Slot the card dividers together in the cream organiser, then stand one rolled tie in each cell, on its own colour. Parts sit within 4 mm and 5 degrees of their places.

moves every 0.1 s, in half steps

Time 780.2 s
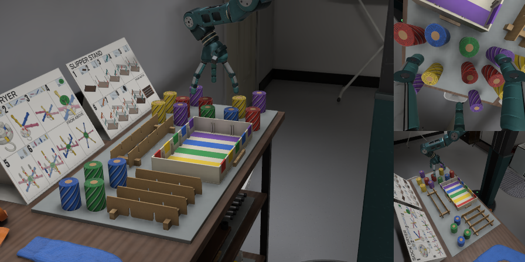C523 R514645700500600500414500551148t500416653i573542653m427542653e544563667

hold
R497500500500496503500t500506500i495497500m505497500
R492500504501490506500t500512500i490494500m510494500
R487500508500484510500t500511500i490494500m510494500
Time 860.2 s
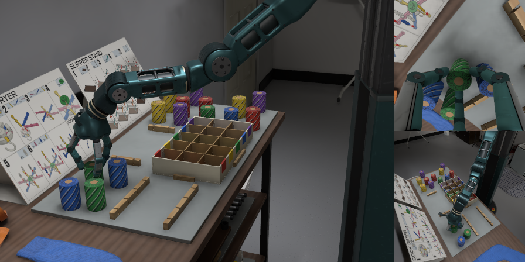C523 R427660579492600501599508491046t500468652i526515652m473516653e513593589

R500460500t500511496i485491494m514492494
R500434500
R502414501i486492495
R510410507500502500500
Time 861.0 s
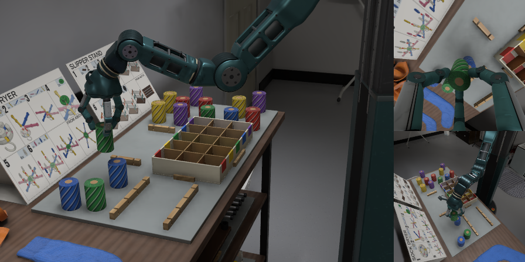C523 R437634586491600502598509481041t500471651i524514652m474515652e519600591

R586506555500522500500
R586514558501524498500
R586516555500524497500
R586516555500522497500
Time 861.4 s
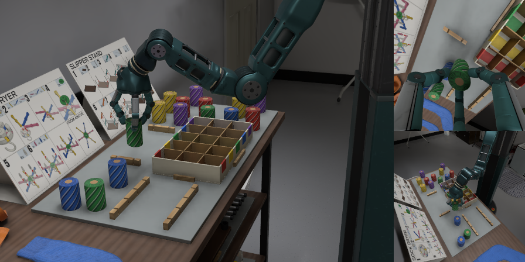C523 R456637597491600502593509465041t500471651i524514651m475515652e533611596

R587516557501522498500
R586514558501524498500
R587514557501524498500
R587514557501522498500
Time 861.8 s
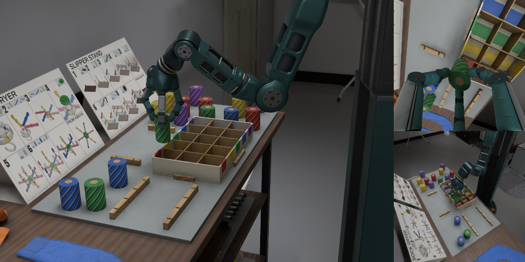C523 R475640610492600504586509449040t500471651i524514651m475514652e548619600

R586516555501522498500
R583514556501522498500
R584514554501522498500
R579514551500520500500
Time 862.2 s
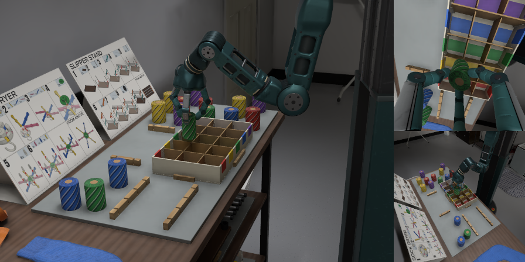C523 R494643622493600505576509436040t500471651i524514651m475514652e564623602

R570512544500518500500
R552508533501514498500
R533504522501510498500
R515502511
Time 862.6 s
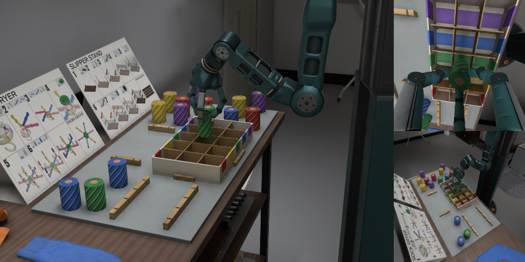C523 R504644628494600506570509429040t500471651i524514651m475514652e575624602

hold
hold
R498520499t500507498i491495497m510493496
R500544497t500505499i493497498m507494497
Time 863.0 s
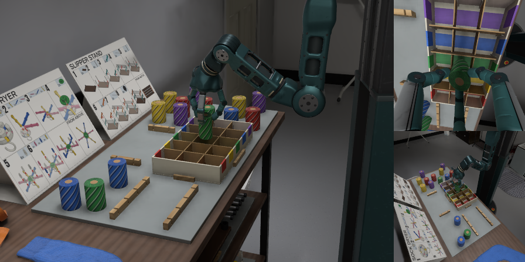C523 R504648628494600506570509429040t500471651i524514651m475514652e576624601

R501558498t500503499i495498499m506495497
R500560500t500502499i496498499m505496498
R500548500i497499499m504496498
R500530500t500502500m503497499
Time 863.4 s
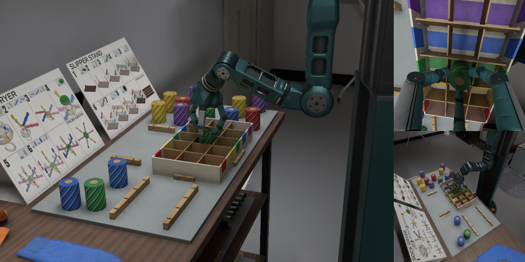C523 R504659628494600506570508429042t500470651i525514652m475514652e581624600

R500514500t500501500i499499500m501499500
Rt500501500i499500500m499500500
R503500500t500499500i501500500
Rt500498500i501501500m499501500
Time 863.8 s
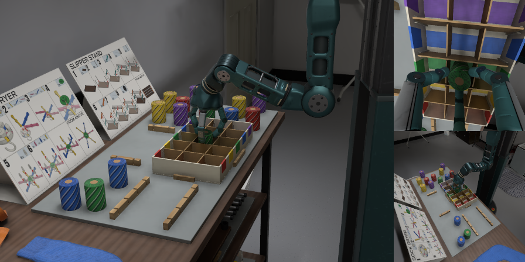C523 R504660628494600506570509429045t500469652i526515652m473515652e582624600

Rt500497500i502501500m498501500
R500500500t500494500i507504500m495503500
Rm495503500
hold
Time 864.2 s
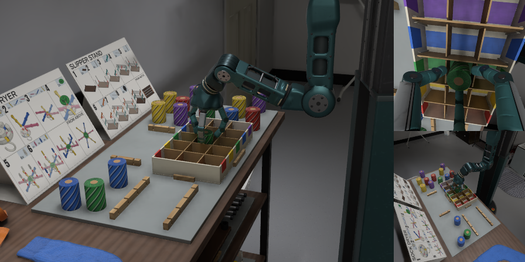C523 R504660628494600506570509429057t500463652i532518653m469518652e582624600

hold
Rm499501500
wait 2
R499482502
R495460506
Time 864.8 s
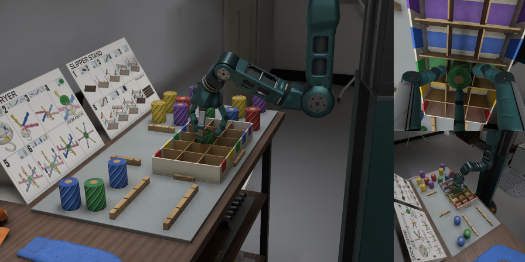C523 R504657628494600506570509429059t500462652i533519653m467519652e582624600

R487442521500502500500
R477436538500504500500
R466448560500506500500
R456466577500508500500
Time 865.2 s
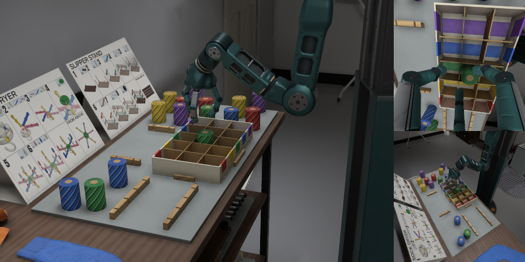C523 R498646638494600506567509427059t500462652i533519653m467519652e570623603

R452486586498508499500
R451498588500510500500
R452506589502510501500
R452510586503508500500
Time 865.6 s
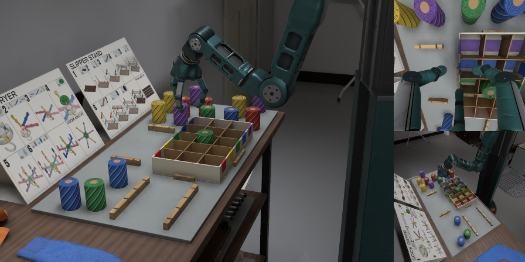C523 R488645658495600506562508422059t500462652i533519653m467519652e555620612

R451510588503508500500
R451510588502510501500
R451512588500510503500
R451512588502510501500
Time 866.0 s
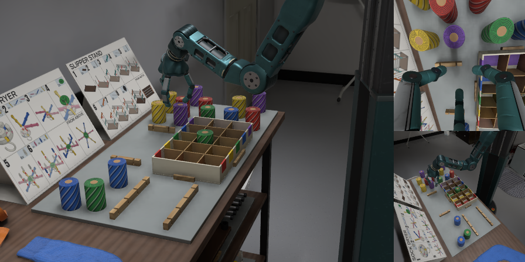C523 R477648677496600506556508418059t500462652i533519653m467519652e543614623

R451512588502508501500
R449512587502508501500
R453510577502508501500
R459508569502508501500
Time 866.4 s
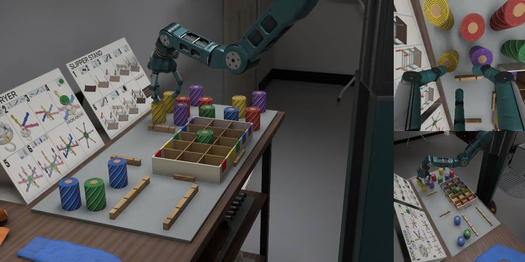C523 R467650695496600506551507414059t500462652i533519653m467519652e532602635

R469508552502506501500
R481506533
R489502515502502501500
hold
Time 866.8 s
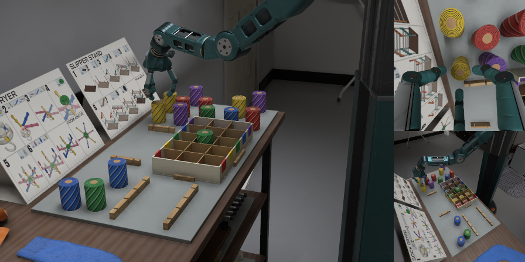C523 R464651702496600507549508413059t500462652i533519653m467519652e526594641

hold
hold
hold
hold
R498516499
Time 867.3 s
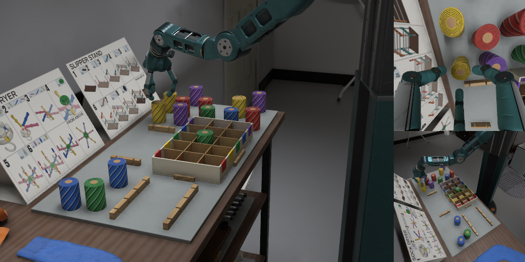C523 R464651702496600507549508413059t500462652i533519653m467519652e526594641

R500530497
R500538497
R498536499t500502500i497499500m502499500
R500528500t500508500i493496500m507496500
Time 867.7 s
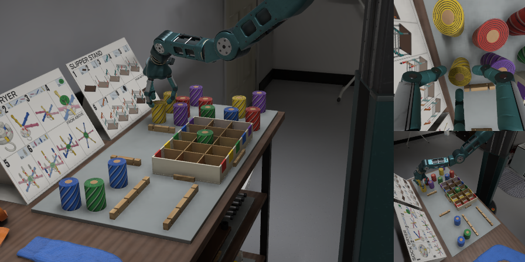C523 R463658701496600507549508413058t500463652i533519653m468519652e526593641

R500518500t500501500i498499500m502499500
R500510500t500505499i493496498m507496498
Rt500503500i499500500m502499500
Rm503498500
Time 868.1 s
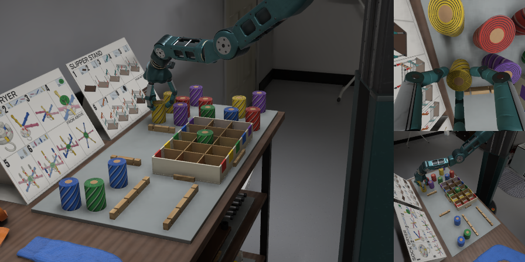C523 R464661701496600507549508413048t500467652i528516652m472516652e525593642

R500496500t500501500i497498500m502499500
R501480498t500505498i491495497m508496497
R502458494t500509497i485492495m513493495
R507436480m513493495
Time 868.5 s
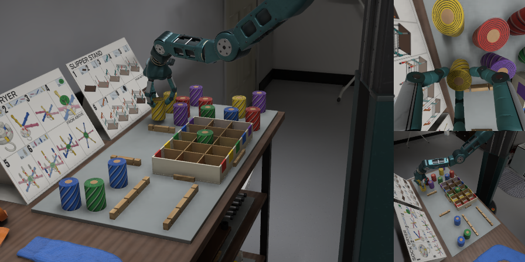C523 R464656701496600507549508413045t500468652i527515652m473515652e526595641

R516424462t500509497
R525428439
R532444419500500500500i489494495
R536464407
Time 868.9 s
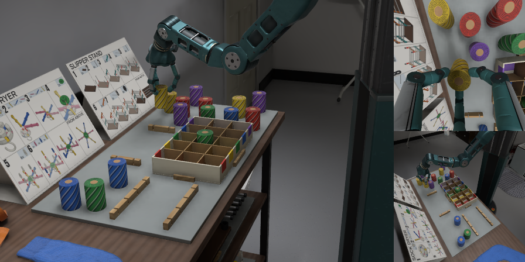C523 R468642689495600508549509413043t500470651i525514652m474515652e532604632

R539478402
R540488401
R540494401
R539496400
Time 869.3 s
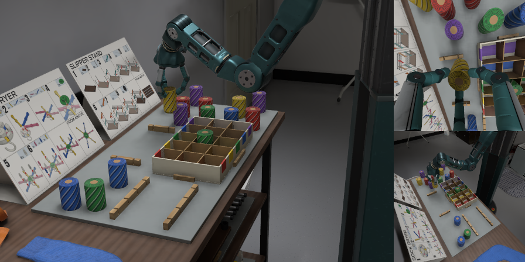C523 R477638667495600508549509413042t500470651i524514651m474515651e540613620

R539494400
R540494398
R539494400i491496497
R539494400
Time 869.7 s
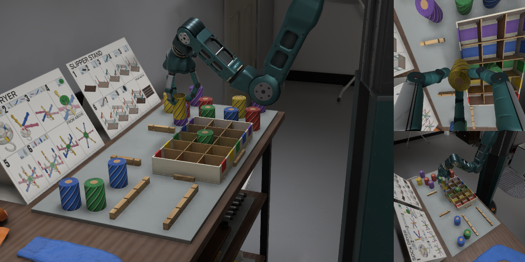C523 R485637646495600508549509413041t500471651i524514651m475515651e549618610

R539496400
R539500400
R539506402
R535518412
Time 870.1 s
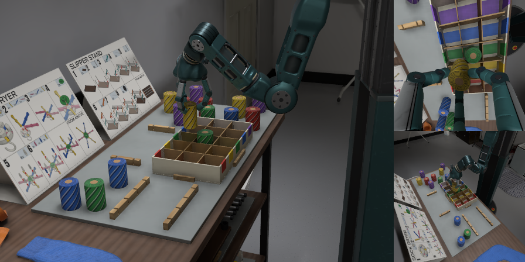C523 R494637624495600508549509413041t500471651i524514651m475515651e557621602

R528530424
R518536451i491496497m511493496
R508534479i491496497
R502520494i491496497
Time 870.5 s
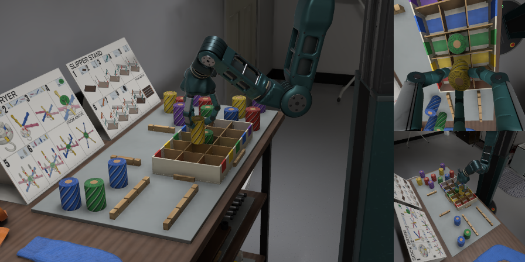C523 R498644613496600508549509413041t500471651i524514651m475514651e565623600

Ri491496497
Ri491496497
Ri491496497m510493496
R500502500t500505498i492497497m509494496
R500520500t500504499i495499499m506495498
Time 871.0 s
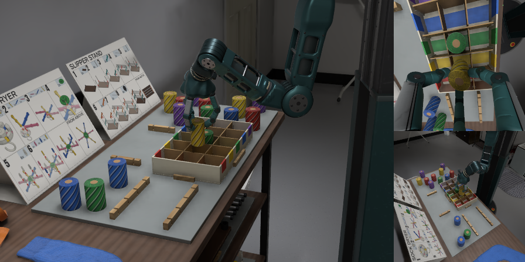C523 R498645612496600508549509413041t500470651i524514651m475514651e565623600

R503540500t500502499i496500499m505496498
R503556500t500501500i498500500m503497499
R500560500i498501500m503497499
R500548500t500501500i499501500m502498499
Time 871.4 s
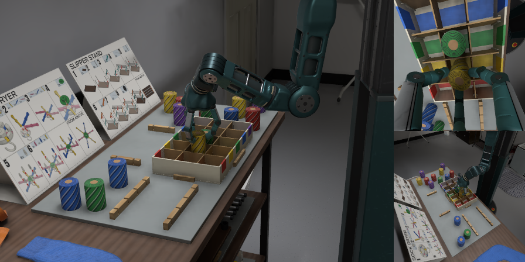C523 R498654612496600508549509413042t500469652i525514652m475514651e570623600

R500530500i499500499m502498499
R500514500t500501500i499500500m501499500
Rt500500499m499500500
Rt500499500i501500500
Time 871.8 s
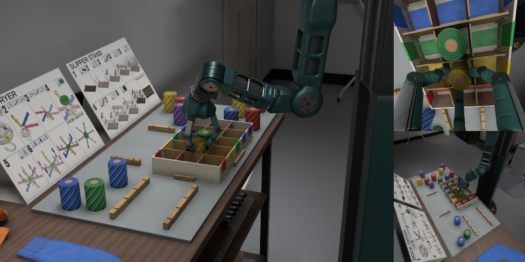C523 R498660612496600508549509413044t500468652i526515652m474515652e572624600

Rt500498500i501501500m498501500
Rt500497500i502501500m498501500
Rt500495500i505503500m495503500
Ri505503500
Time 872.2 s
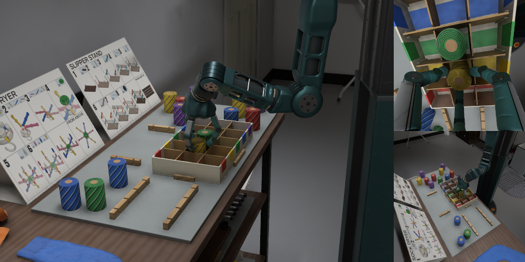C523 R498660612496600508549509413051t500465652i528516652m471516652e572624600

Rm496502500
hold
Ri501501500
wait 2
R498482499
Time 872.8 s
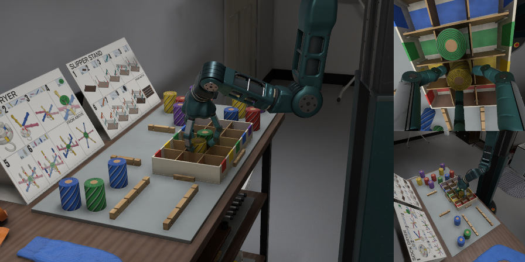C523 R498660612496600508549509413058t500463652i533519652m468519652e572624600

R494460495
R477444488498502499500
R458438479
R436450466498506499500
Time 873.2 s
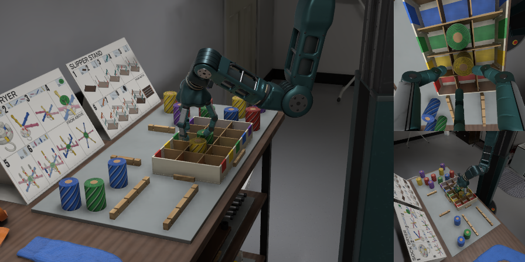C523 R494649610496600507548508413058t500463652i533519652m468519652e562622599

R420470457497508498500
R411492452497508498500
R408506453496508499500
R408512453496508499500
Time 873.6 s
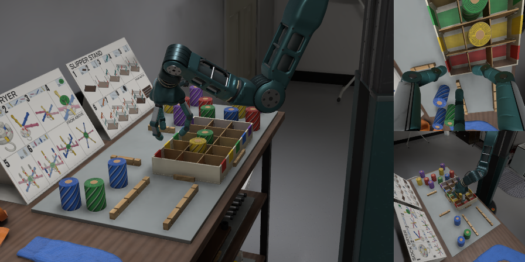C523 R475646600498600505543505410058t500463652i533519652m468519652e543616594

R409514451496508499500
R409516451496508499500
R411516452496508499500
R418514457497506500500
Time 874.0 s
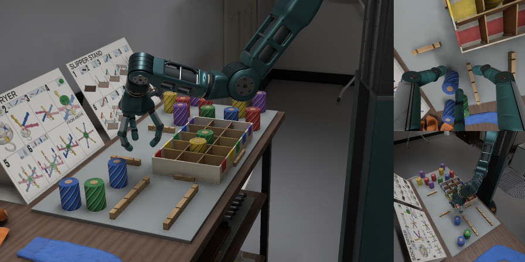C523 R455649589500600502537502407058t500463652i533519652m468519652e525604588

R427514461497506500500
R447510471497506500500
R466506482
R484504491
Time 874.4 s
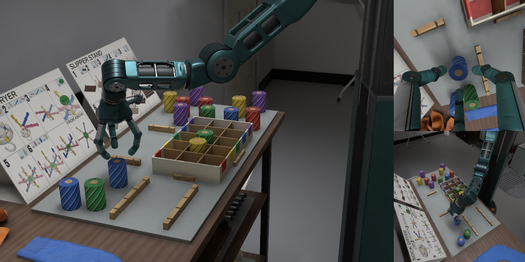C523 R443651583500600501533500406058t500463652i533519652m468519652e512591583

R497502498499500502500
hold
R502500501
R500502500
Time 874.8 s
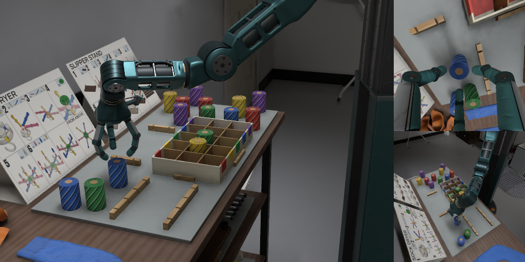C523 R442651582500600500533500406058t500463652i533519652m468519652e512591583

R499514502
R500528503
R502534501
R502534501t500501500i498499500m502499500
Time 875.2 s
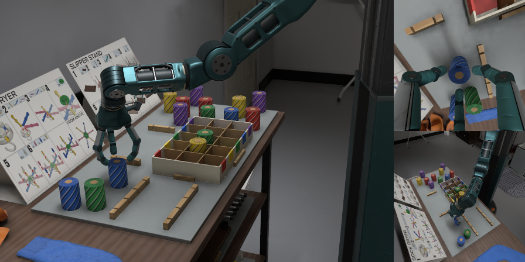C523 R442655583500600500533500406058t500463652i533519652m468519652e512590583

R500528500t500507500i493496500m506496500
R500518500t500500501i499499500m501500500
R500508500t500504500i494497499m505497499
Rt500502500i497498500m502499500
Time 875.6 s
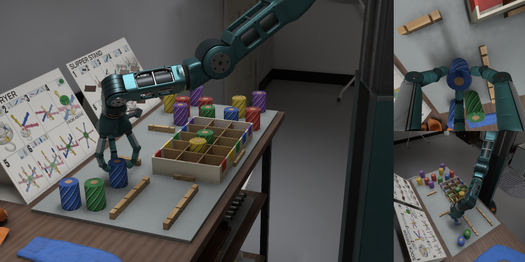C523 R442661583500600500533500406051t500465652i529517652m471517652e511589583

Rt500505500i496498500m503498501
R500496500t500499500i500500501m499501500
R499480502t500504499i495497498m505497498
R497458508t500508497i489494496m511494496
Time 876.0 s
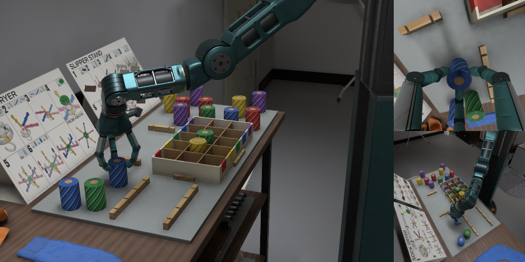C523 R442659583500600500533500406048t500467652i527516653m472516652e511590583

R495434524499502502500t500511496i486492494m513492495
R497420545500504503500
R501428570501508506500
R511446590500510507500
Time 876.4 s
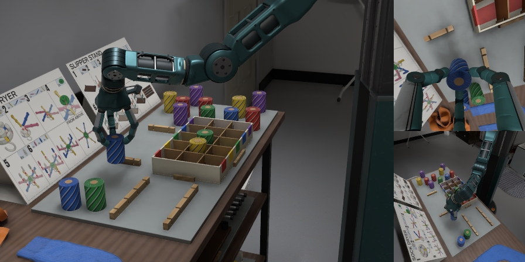C523 R442644592497600500530501405044t500469651i526515652m474515651e513593588

R530468598500510507500
R548482597502510507500t500508498
R564490589501512506500
R575490580499512504500
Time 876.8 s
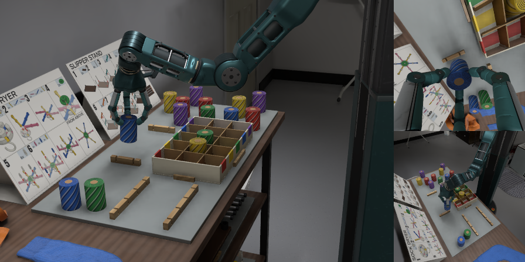C523 R451639613492600501522502403043t500470651i526515652m475515651e522604598

R584492571500510503500
R589492565502510501500
R591494559500512500500
R594494554500512497500
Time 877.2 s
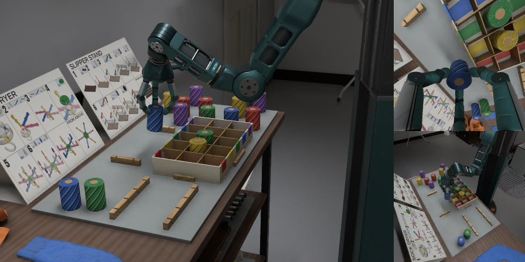C523 R470637627490599501514502401041t500471651i525515652m475514651e536613604

R598494549499512494500
R600494546499510492500
R602496543499510492500
R599502540499510492500
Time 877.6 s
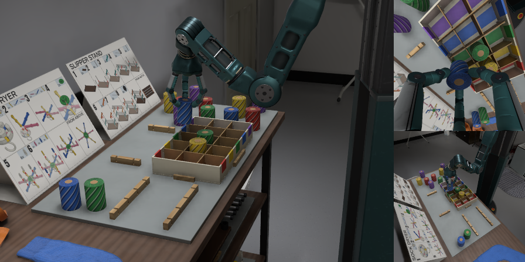C523 R493636638494600500506501400041t500471651i525514651m476514651e549619608

R591516535500510490500m509496497
R579530528500510490500
R551536518
R522532507500502497500
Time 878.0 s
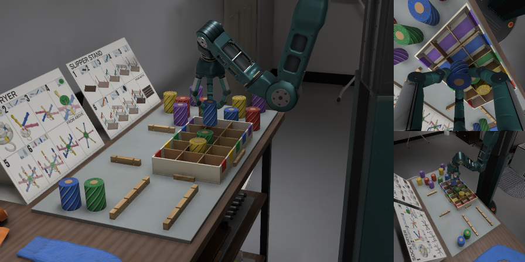C523 R509642644499600500500500400040t500471651i525514651m476514651e561622607

R506520502
hold
hold
hold
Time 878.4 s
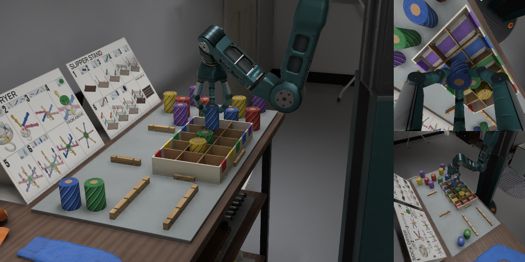C523 R510644644500600500499500400040t500471651i525514651m476514651e562622607

R501520498t500506498i491494497m508497498
R503542500t500504499i494496498m505498499
R503556500t500503499i495497498m504499499
R500560500t500502499i496497499m503500499
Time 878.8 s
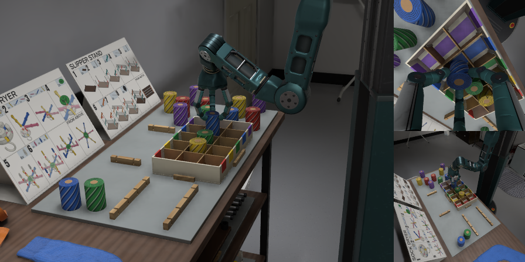C523 R511652644500600500499500400041t500471652i525514651m475514651e566623605

R500548500t500501499i497498499m502500499
R501532498t500501500i498498500m501500500
R500514500t500501500i499499500m501500500
Rt500501500i500500499
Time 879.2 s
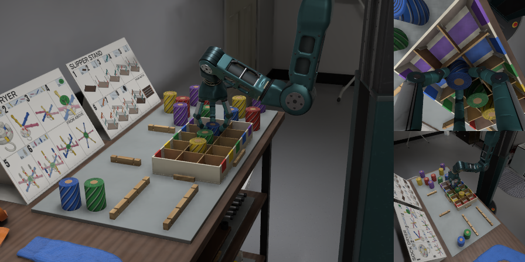C523 R511660644500600500499500400043t500469652i526515652m474515652e569623604

Rt500499500i501500500m499500500
Rt500498500i501501500m499501500
Rt500498500i502501500m498501500
Rt500495500i505503500m496503500
Rt500495500i505503500m495503500
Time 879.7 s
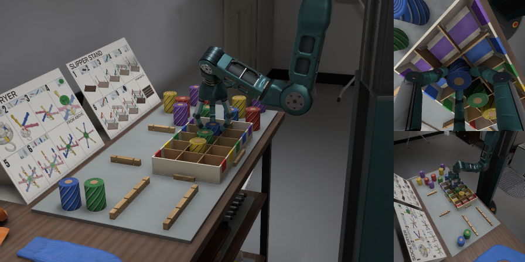C523 R511660644500600500499500400052t500465652i530517652m471517652e569623604

hold
hold
Ri501501500
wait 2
R499480502
